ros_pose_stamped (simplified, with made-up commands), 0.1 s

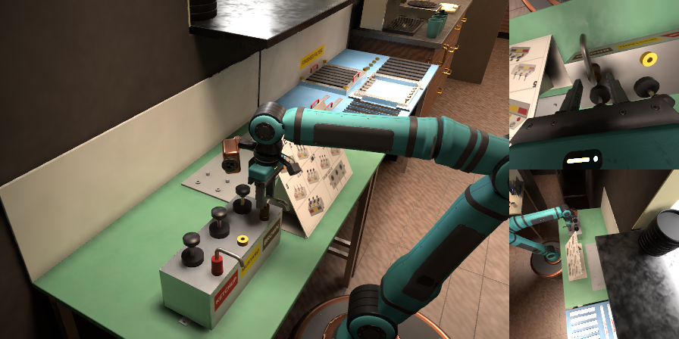R 389 90 989, 0 0 -100, -3 100 0, 44. Base. Camera -27 892 1666, 41 -73 -54, -86 -51 3
pose: {position: {x: 0.3889, y: 0.0902, z: 0.9893}, orientation: {x: -0.015, y: 1.000, z: 0.001, w: 0.001}}
gripper: {position: 0.0445}
base: {forward: 0.0000, left: 0.0000, turn_left: 0.000}

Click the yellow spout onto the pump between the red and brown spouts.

pose: {position: {x: 0.4151, y: 0.0812, z: 1.0216}, orientation: {x: -0.026, y: 1.000, z: 0.001, w: 0.015}}
base: {forward: 0.0000, left: 0.0002, turn_left: 0.000}
